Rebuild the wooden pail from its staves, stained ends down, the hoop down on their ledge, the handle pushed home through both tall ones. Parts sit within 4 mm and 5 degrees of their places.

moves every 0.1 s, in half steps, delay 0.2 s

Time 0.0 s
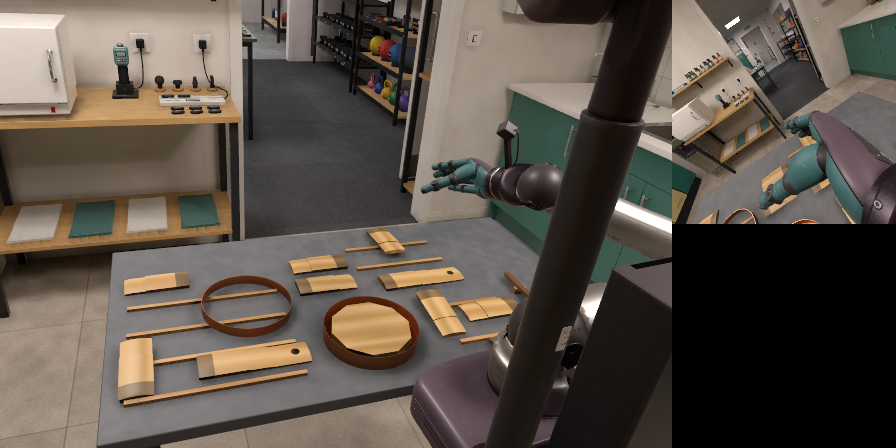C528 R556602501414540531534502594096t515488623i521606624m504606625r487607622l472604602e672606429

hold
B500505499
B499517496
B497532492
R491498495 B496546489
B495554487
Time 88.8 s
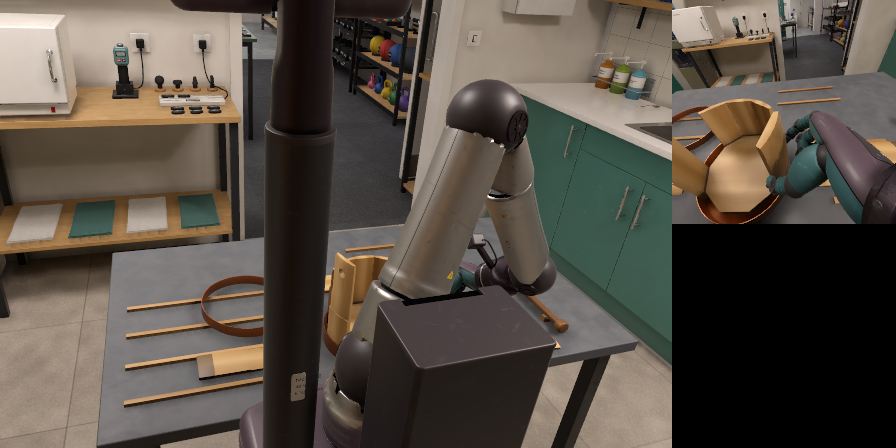C528 R555655474433574501499498600037t514510624i515577625m506545563r490543556l478542551e551547418

hold
R496500499
hold
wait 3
R498500500500502500500
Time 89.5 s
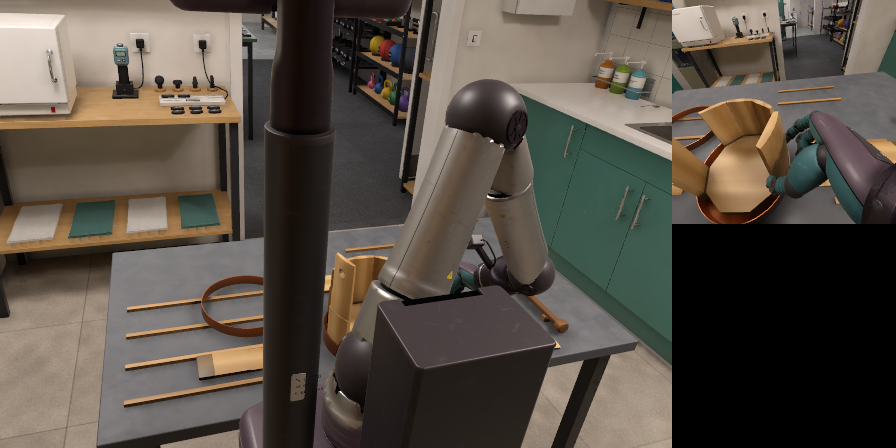C528 R554655474433574501500498600037t514510624i515577625m506545563r490543556l478542551e551547418

R496502499498506501500t502513499
R496506499
R497510497
R499512498500502500500
R499514498
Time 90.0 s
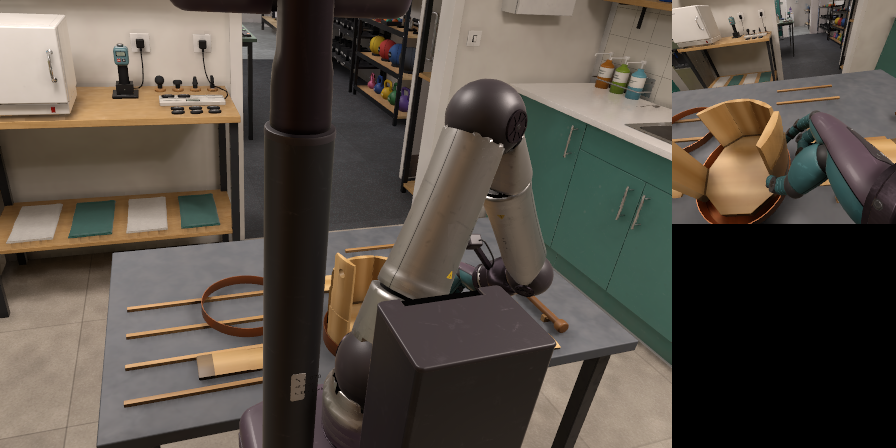C528 R554655474432574502502499600036t515510624i515577625m506545563r490543556l478542551e550547418

R499514498
R499514498
R500514498
R500514498
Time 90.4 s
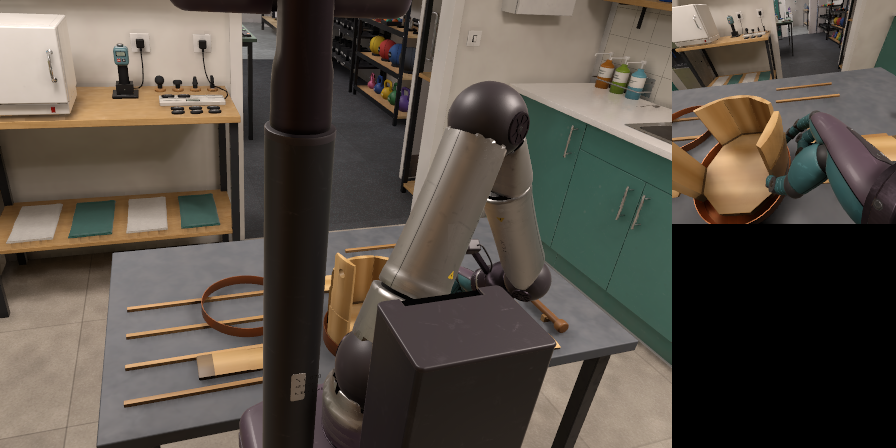C528 R554658474433574503503499600036t516510624i515577625m506545563r490543556l478542551e552548420

R500514500
R500512500
R498512500
R499514498
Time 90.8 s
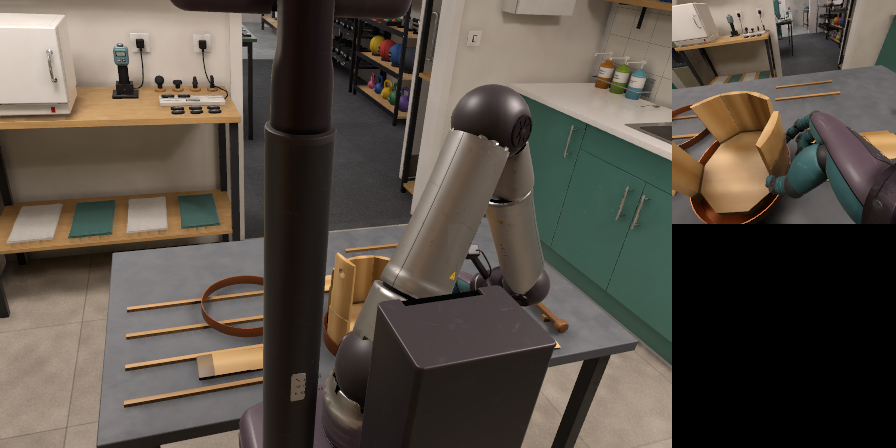C528 R554660474433574503503499600036t516510624i515577625m506545563r490543556l478542551e554549421

R499514498
R500514498
R500510498t500513499
hold
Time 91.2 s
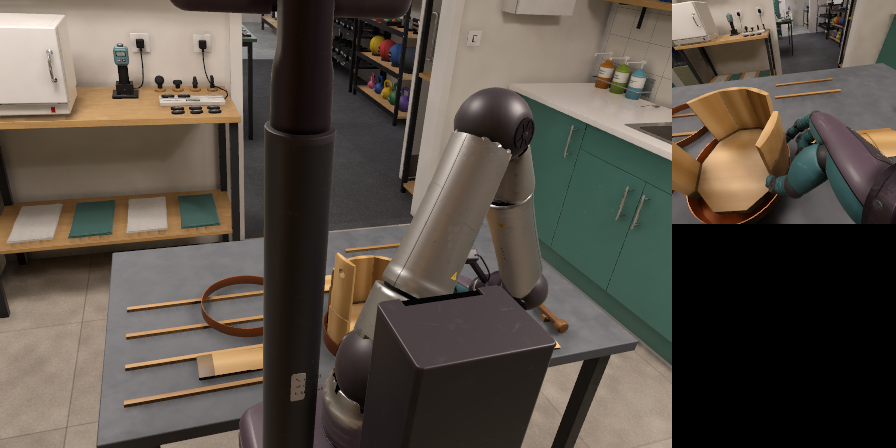C528 R554663474433574503503499600036t516510624i515577625m506545563r490543556l478542551e555550422

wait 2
Rt500511500i501488499
Rt500505500i500495500
Rt500499500i500501500
Rt500498500i500503500
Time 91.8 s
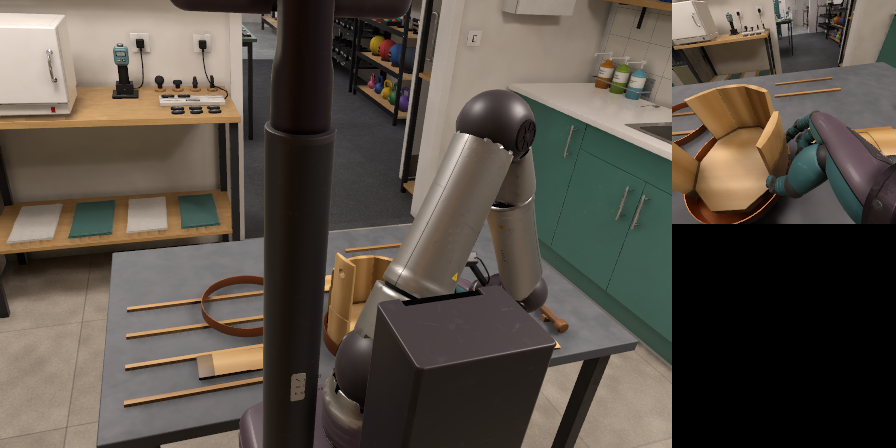C528 R554664474433574503503499600038t515509624i515578626m506545563r490543556l478542551e556551423

Rt500496500i500504500
Rt500491500i500512500m500499504r500498502l500499501
Rm500498507r500498506l501497503
Rt500498500i500507500m500498507r500500505l501498505
Rm500500506r500499504
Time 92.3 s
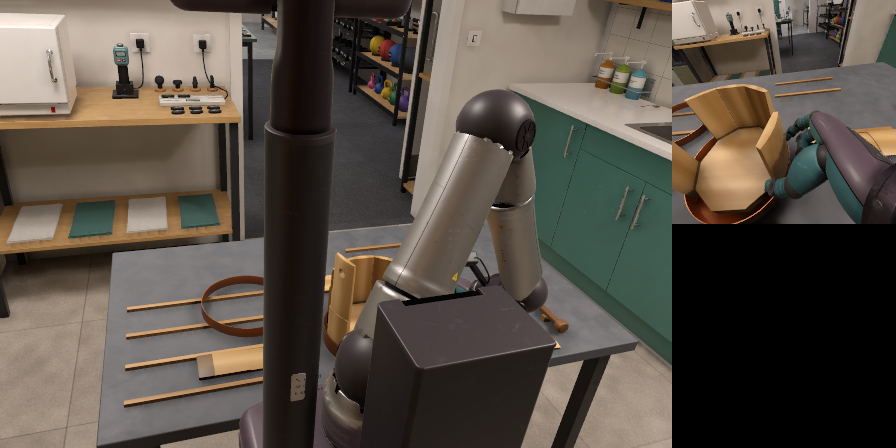C528 R554664474433574503503499600050t515501624i515589626m506544567r490541558l478541552e556551423

Rm500501504r500500502l500500502
Rm500501503r500500502l500500502
Rm500500502r500500502
Rr500500502l500500502
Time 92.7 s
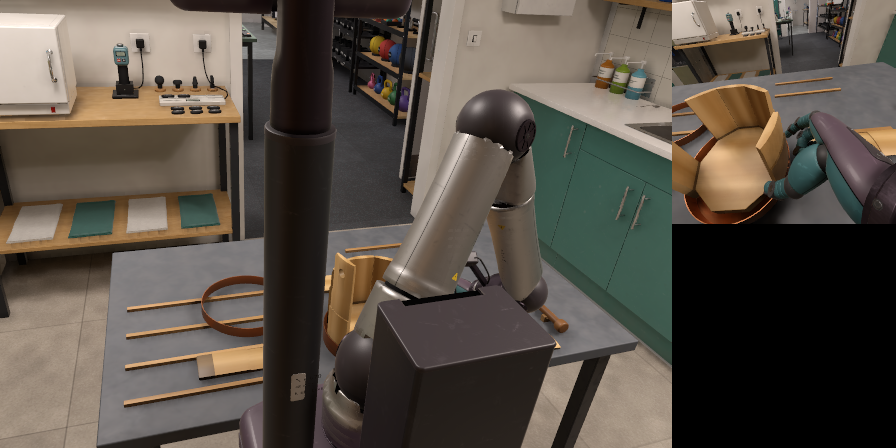C528 R554664474433574503503499600050t515502624i515591626m506544573r490541563l478540556e556551423

Rr500500502l500500502
Rr500500502
R506494500500502500500
R525480498498506500500l501500501
R544468497494514500500
R550464496490526499500
R549466496485536500500
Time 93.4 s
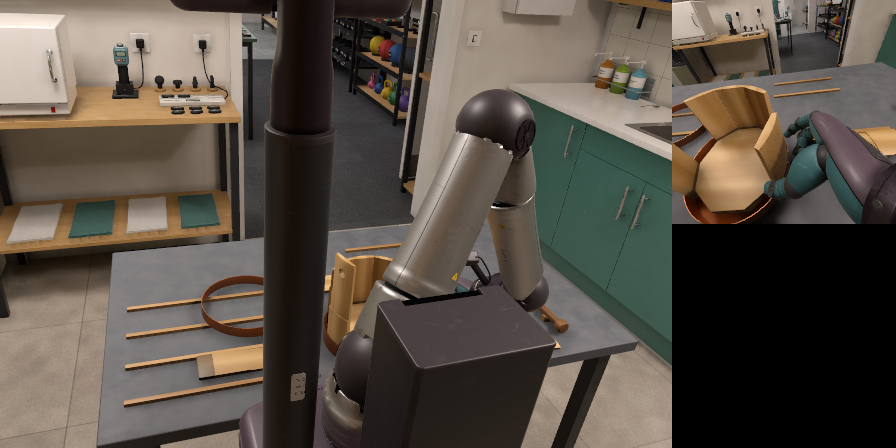C528 R556662474433574503504499600050t515502624i515591626m506543574r490541566l479540559e555550421

R540470496484544500500
R536472495482546499500
R534474494481548501500
R534474496479548501500
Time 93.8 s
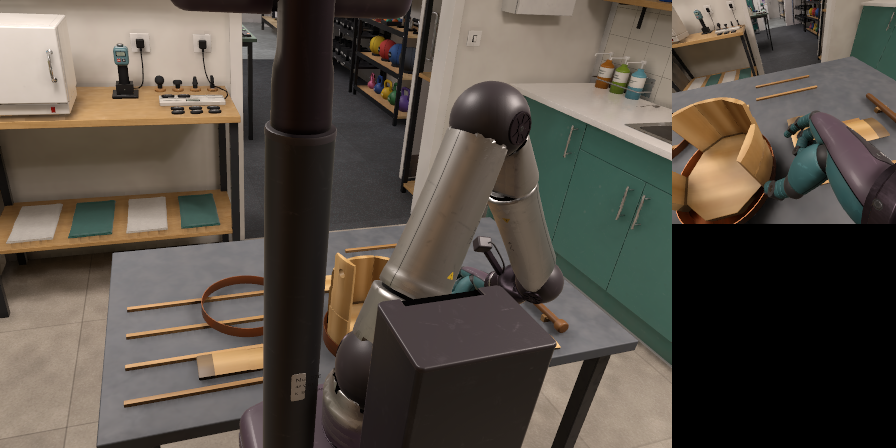C528 R564657474434574511524507597050t515502624i515591626m506543574r490541566l479540559e549545416

R536474497480548499500
R534472496480546499500
R536472495482546499500
R534474496482546499500
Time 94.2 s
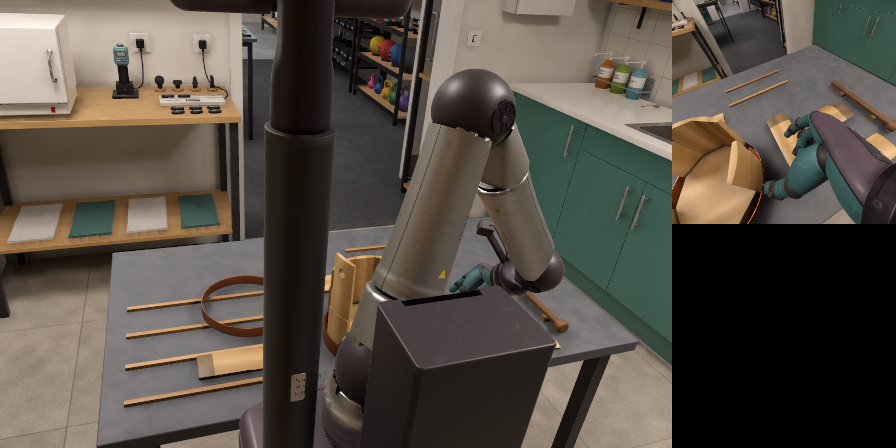C528 R569653474437575518546517587050t515502624i515591626m506543574r490541566l479540559e543542412

R534474496482548499500
R533474498482548499500
R535474499482548499500
R537476501482548499500
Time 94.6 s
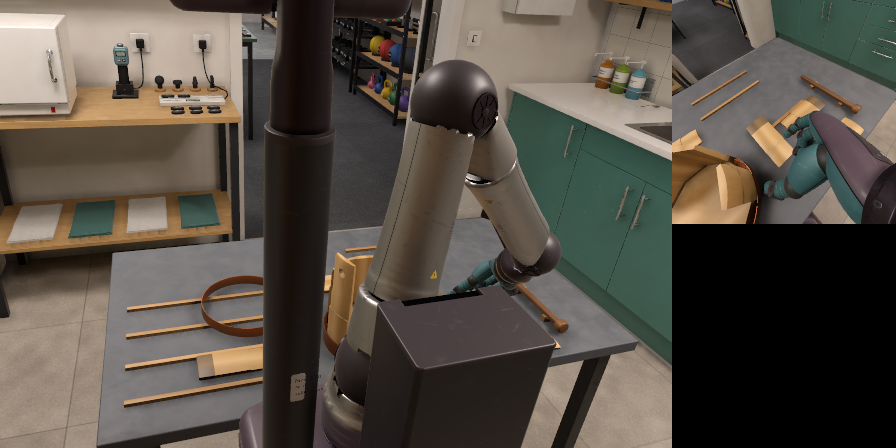C528 R576649473444578527570527567050t515502624i515591626m506543574r490541566l479540559e534539405

R536478503479548501500
R538480506479548501500
R537484509480548499500
R538488514482548499500
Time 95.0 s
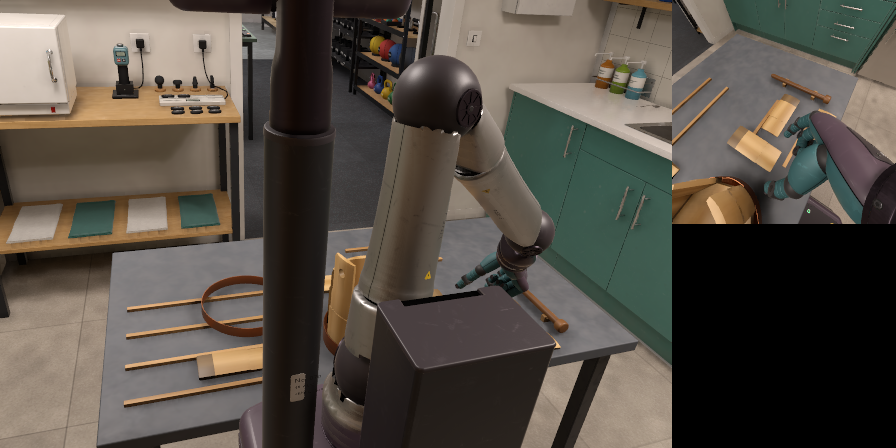C528 R582645474452582532584533542050t515502624i515591626m506543574r490541566l479540559e530538403

R537494518482548499500
R536498522484548498500
R531506523489548493500
R527510525495548488500
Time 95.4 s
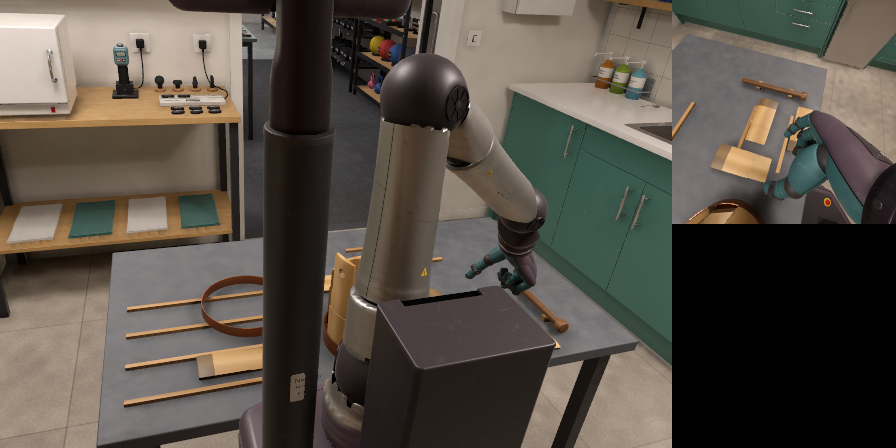C528 R588644476461585534592536515050t515502624i515591626m506543574r490541566l479540559e527539408

R522516528498548485500
R519520530500550484500
R515522531500550484500
R512524532500550484500e421552597
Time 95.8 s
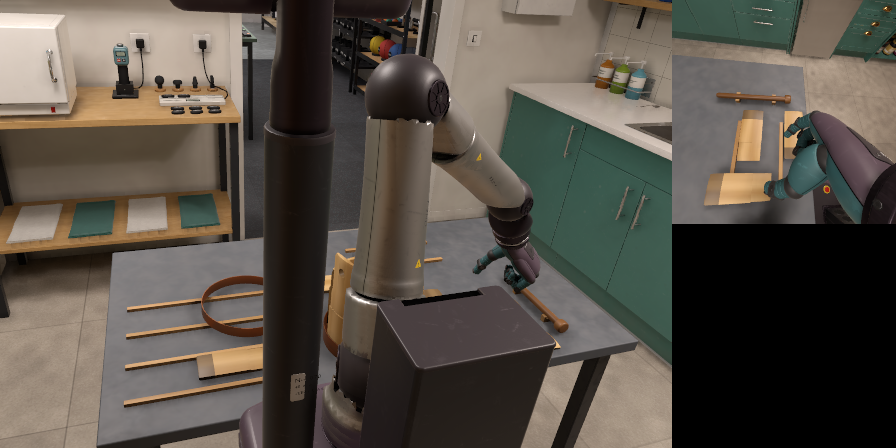C528 R593646481476589540594531488050t515502624i515591626m506543574r490541566l479540559e521542418

R510524532501548482500e414564602
R509526531501548482500
R506526533501548482500
R506528533500548484500
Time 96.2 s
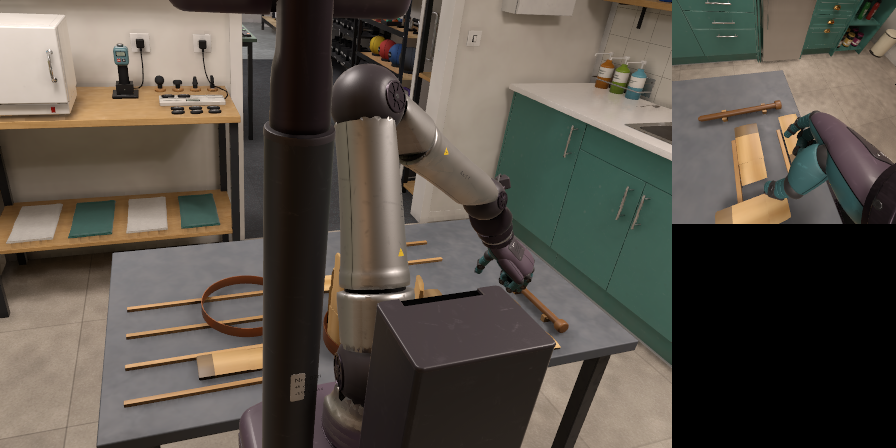C528 R596650486497590543590521462050t515502624i515591626m506543574r490541566l479540559e508551434

R506530533500548484500
R507530531500548484500
R507532531500550484500
R507532531500550484500
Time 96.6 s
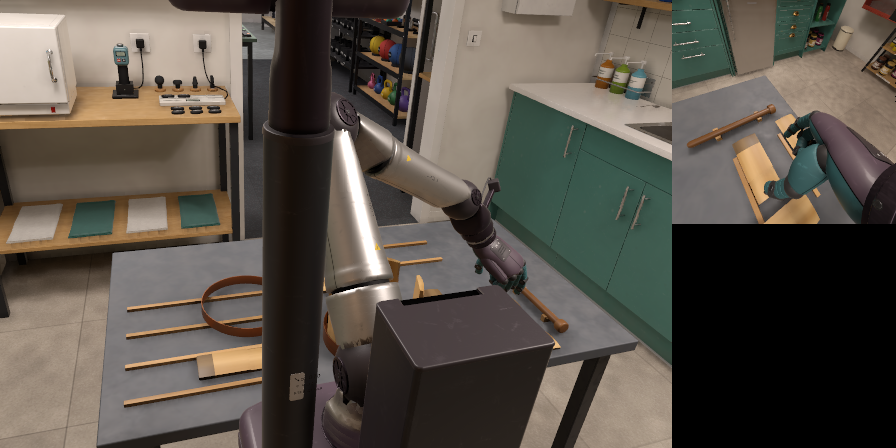C528 R598654492517589541578513439050t515502624i515591626m506543574r490541566l479540559e496567449

R504534532500548484500
R507534531500548484500
R505534528498548483500
R506538526498546485500
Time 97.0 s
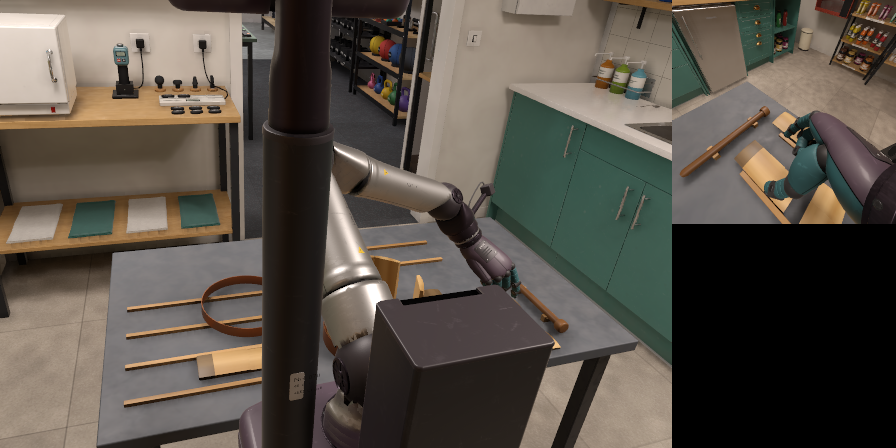C528 R600660497536587534559507419050t515502624i515591626m506543574r490541566l479540559e491585460

R505542522500542485500
R502542515501534490500
R502530507500522494500
hold
